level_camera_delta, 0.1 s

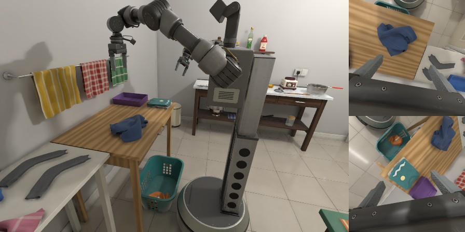R 58 282 1547, -35 86 -36, -58 -50 -64, 110. L -298 157 965, 0 100 0, -21 0 -98, 110. Base. Camera 714, 1 42 91, 100 -2 0

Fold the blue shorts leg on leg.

R497508496499499500500 L500500499 B500500500
